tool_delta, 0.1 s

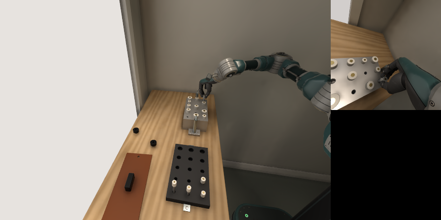R 222 471 792, 1 100 1, -56 0 83, 8, tips 15 33 124, 24 54 125, 5 58 125, -10 43 56, -22 42 51. Base. Camera 1439, -1 59 81, 100 1 0

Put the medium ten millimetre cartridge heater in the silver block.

R500499505500500500492t501514496i498494497m500492497r500499500l501499501
